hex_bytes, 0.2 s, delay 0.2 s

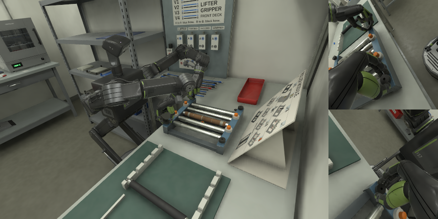R -42 480 670, 0 100 0, -97 0 23, 18, tips 17 28 124, 24 61 125, 6 61 125, -10 41 57, -22 41 52. L 118 480 896, -1 100 1, 56 0 83, 17, tips 15 -30 124, 24 -61 125, 6 -63 125, -10 -41 57, -22 -41 52. Base. Camera 552, -6 52 85, 99 11 0

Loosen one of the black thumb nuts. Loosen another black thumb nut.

8057F98037FD7F82CCF8E8008008008008008008008008008008008007FC80C7F67FC7FB7FB7F78073F6FA28008008008008008008008008007F57F27F2800800800800800800
